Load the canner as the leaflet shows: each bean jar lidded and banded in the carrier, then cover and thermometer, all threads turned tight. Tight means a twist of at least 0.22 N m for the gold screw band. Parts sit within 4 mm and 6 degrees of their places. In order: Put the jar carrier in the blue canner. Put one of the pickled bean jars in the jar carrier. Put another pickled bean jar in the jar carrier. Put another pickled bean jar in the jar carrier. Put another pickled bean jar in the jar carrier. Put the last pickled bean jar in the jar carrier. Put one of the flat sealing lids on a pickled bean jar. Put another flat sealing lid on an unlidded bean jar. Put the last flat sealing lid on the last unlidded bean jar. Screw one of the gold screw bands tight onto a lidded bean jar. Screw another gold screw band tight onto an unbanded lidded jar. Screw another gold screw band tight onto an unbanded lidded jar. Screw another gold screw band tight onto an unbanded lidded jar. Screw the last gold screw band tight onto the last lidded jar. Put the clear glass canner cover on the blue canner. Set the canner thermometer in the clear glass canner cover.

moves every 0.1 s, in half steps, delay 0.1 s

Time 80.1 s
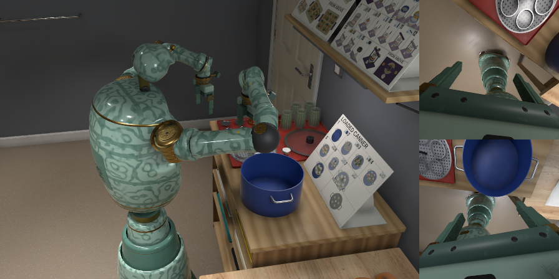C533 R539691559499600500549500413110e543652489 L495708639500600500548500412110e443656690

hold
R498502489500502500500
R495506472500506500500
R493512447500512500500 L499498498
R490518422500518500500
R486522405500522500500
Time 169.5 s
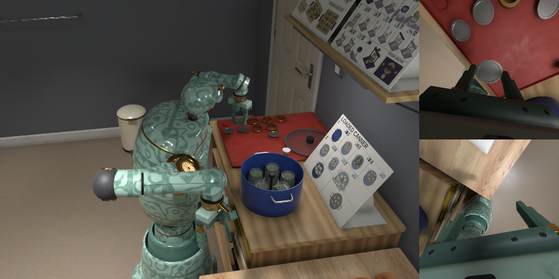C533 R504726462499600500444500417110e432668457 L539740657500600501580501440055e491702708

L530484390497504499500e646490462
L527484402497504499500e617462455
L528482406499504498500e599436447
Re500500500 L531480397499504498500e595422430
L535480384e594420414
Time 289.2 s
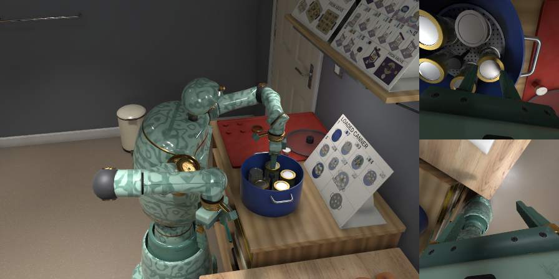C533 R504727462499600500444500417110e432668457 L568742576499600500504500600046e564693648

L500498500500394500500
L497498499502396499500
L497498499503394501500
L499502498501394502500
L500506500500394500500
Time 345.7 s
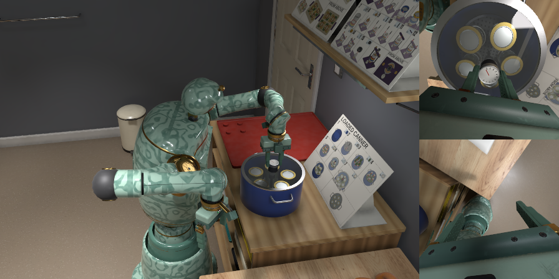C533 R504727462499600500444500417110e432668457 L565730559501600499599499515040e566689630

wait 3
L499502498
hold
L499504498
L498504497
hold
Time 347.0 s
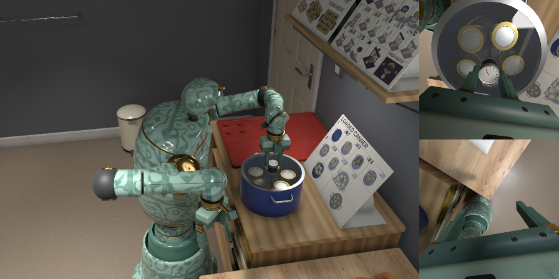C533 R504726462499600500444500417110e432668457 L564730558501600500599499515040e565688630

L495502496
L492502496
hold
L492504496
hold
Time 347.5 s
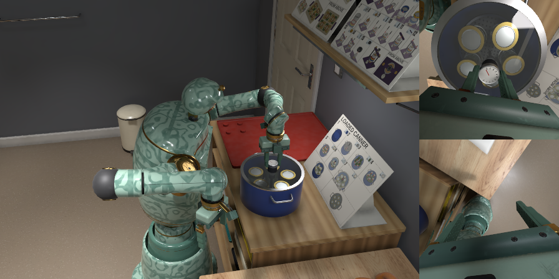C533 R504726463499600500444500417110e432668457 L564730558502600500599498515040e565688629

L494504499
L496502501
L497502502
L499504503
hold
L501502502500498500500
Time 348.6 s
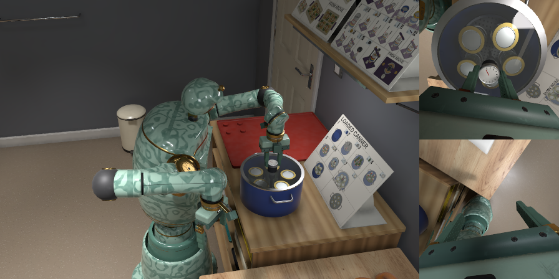C533 R504727462500600500444500417110e432668457 L564730558501600499599499516040e565688630

L495502503
hold
L496504505
hold
L495504503
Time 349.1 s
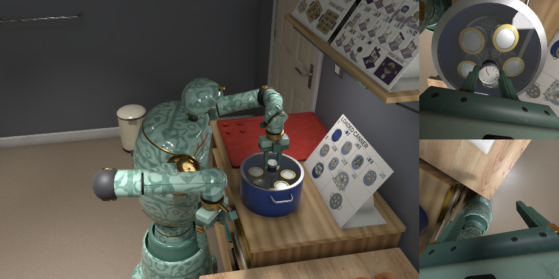C533 R504727462499600500444500417110e432668457 L564730559501600499599499516040e565688631

L495502503
L495502506
L496504508
hold
L496502505
L498504504
L498504501
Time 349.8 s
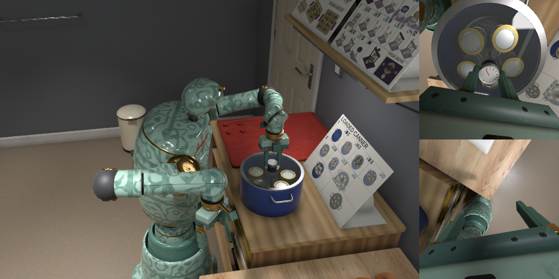C533 R504727462499600500444500417110e432668457 L564730559501600499599499516040e565688632

L500504500
L502502499
L502504496
hold
hold
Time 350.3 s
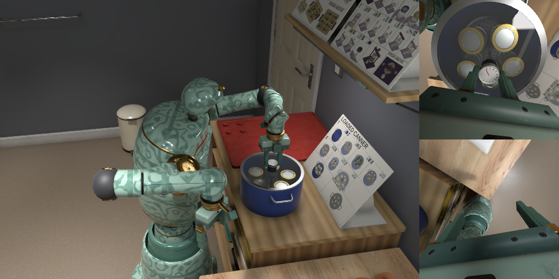C533 R504726462500600500444500417110e432668457 L564730559501600499599499516040e565688631

L501502502
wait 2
L504504502
L505504504
hold
L505502504
hold
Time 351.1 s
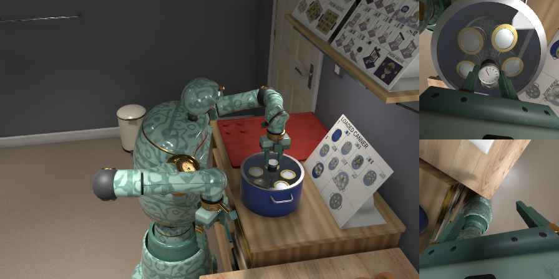C533 R504727462500600500444500417110e432668457 L565730559501600499599499516040e565689631

L506504501
hold
L506502501
hold
L506504498
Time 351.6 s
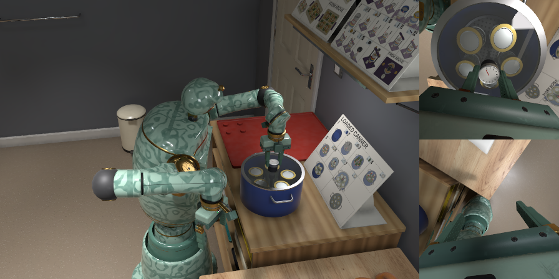C533 R504727462500600500444500417110e432668457 L565730559500600499599500516040e565689631

L507504500
L507504500
L510504500
L511504498
hold
L509504499
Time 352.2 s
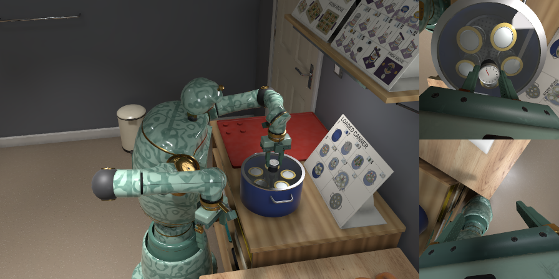C533 R503726462500600500444500417110e432668457 L565730559500600499599500516040e565689631

L504504499
L501504502
L498504501
L497504502
hold
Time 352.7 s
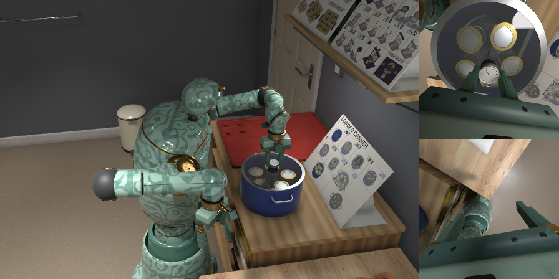C533 R504727462499600500444500417110e432668457 L565730559501600499599499516040e566689631

hold
hold
hold
L500504500500500500518
hold
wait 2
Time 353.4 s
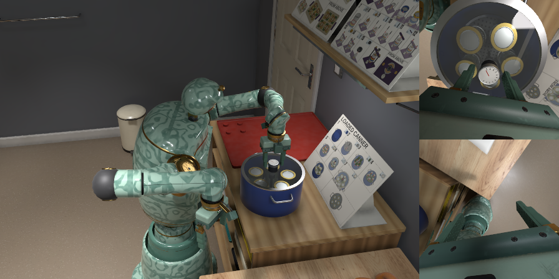C533 R504727462499600500444500417110e432668457 L565731559501600499599499516058e566689631

L498498501
hold
hold
L500484500
L500464500
L498442501
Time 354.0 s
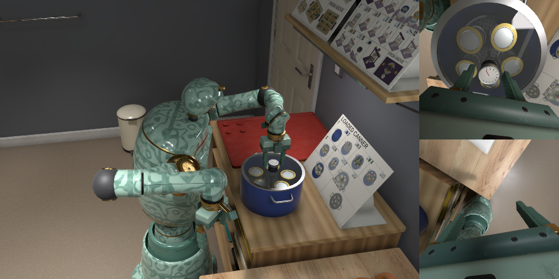C533 R504727462499600500444500417110e432668457 L565730559501600499599499516058e565688631

L497434499
L497456499e486456497
L498484501e486464505
L496490505500500500532e486464507
L481468518
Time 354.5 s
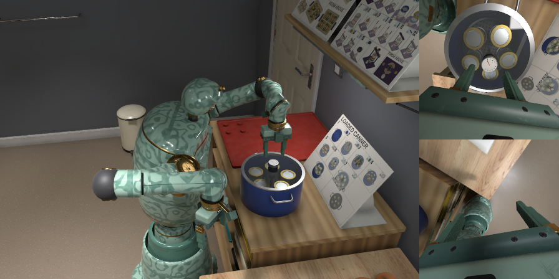C533 R504727462499600500444500417110e432668457 L565718559501600500599499516058e562677631

L462454533
L443466551
L431482562
L431490562
L436492555e469470557
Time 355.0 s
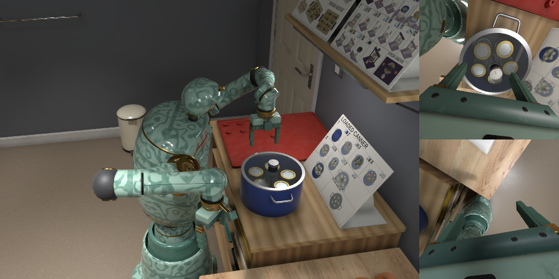C533 R504727462499600500444500417110e432668457 L554711569502600499599498516090e557668641

L455494540e459456547
L474498525500500500500e474476530
L486500512
hold
hold
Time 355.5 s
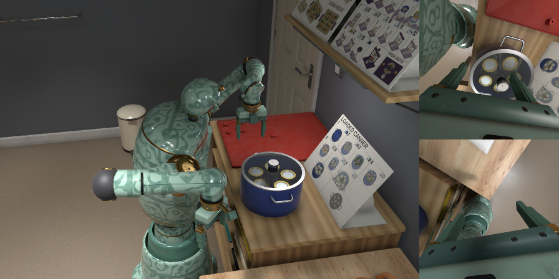C533 R504727462499600500444500417110e432668457 L543710579502600499599498516090e550662652

hold
hold
hold
hold
hold
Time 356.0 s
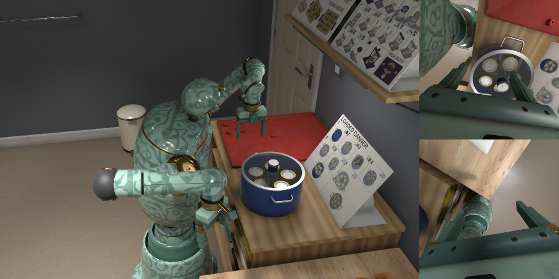C533 R504727462499600500444500417110e432668457 L543710579502600499599499516090e550662652

hold
hold
hold
hold
hold
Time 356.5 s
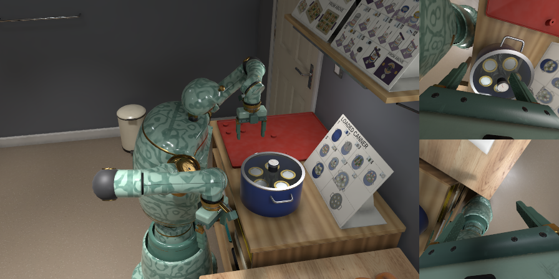C533 R504727462499600500444500417110e432668457 L543710579502600499599499516090e550662652

done
